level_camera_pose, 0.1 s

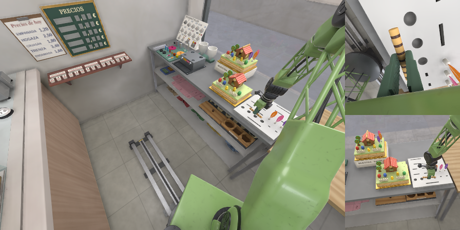R 588 710 570, 0 100 0, 88 0 47, 13. Camera 761, 0 79 62, 100 0 0
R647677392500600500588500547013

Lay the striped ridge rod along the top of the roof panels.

R646672400500600500595500533011
